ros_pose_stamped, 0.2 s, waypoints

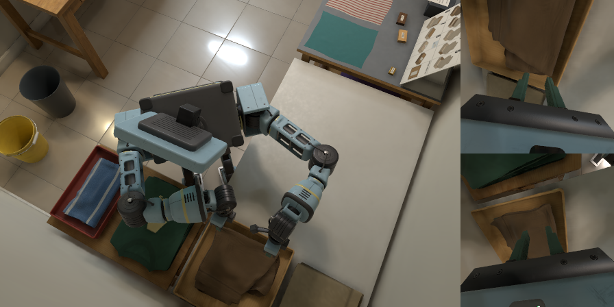R 470 21 162, 20 -17 -96, -74 62 -26, 33. L 606 182 164, 21 -17 -96, -74 62 -27, 33. Base. Camera 746 48 1543, -37 5 -93, 22 98 -4
right_pose: {position: {x: 0.4703, y: 0.0212, z: 0.1625}, orientation: {x: -0.419, y: 0.898, z: -0.120, w: 0.057}}
right_gripper: {position: 0.0335}
left_pose: {position: {x: 0.6058, y: 0.1821, z: 0.1643}, orientation: {x: -0.419, y: 0.898, z: -0.122, w: 0.059}}
left_gripper: {position: 0.0332}
base: {forward: 0.0000, left: 0.0000, turn_left: 0.000}

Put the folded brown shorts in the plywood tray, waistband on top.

right_pose: {position: {x: 0.4679, y: 0.0231, z: 0.1805}, orientation: {x: -0.419, y: 0.898, z: -0.120, w: 0.056}}
left_pose: {position: {x: 0.6026, y: 0.1846, z: 0.1843}, orientation: {x: -0.419, y: 0.898, z: -0.121, w: 0.058}}
base: {forward: -0.0001, left: 0.0001, turn_left: 0.000}
